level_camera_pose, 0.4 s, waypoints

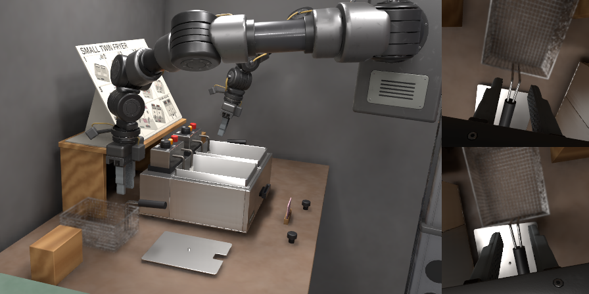R 31 444 1682, -24 97 5, 18 0 98, 34. L -213 443 1083, 0 100 0, 29 0 96, 34. Base. Camera 1378, 2 29 96, 100 -6 0
R508611670476597505518500598034 L447611521500600500529500596034 B500500500

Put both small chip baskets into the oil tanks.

R504626671476597505519500598034 L447626521500600500530500595034
